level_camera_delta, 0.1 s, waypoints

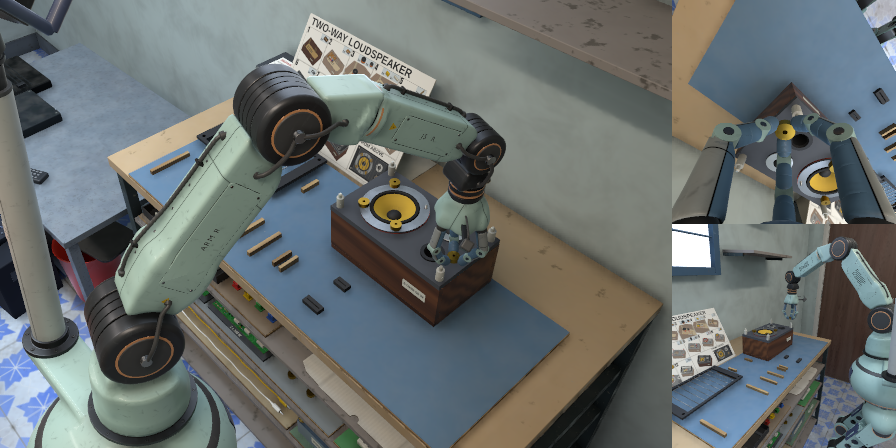R 215 919 869, 0 100 0, -83 0 55, 17, tips 0 -15 146, 15 9 146, -14 8 146. Base. Camera 1115, 0 70 72, 100 0 0

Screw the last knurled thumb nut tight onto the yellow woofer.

R487493599501442500485t500509495i487493493m512494494 B500500500
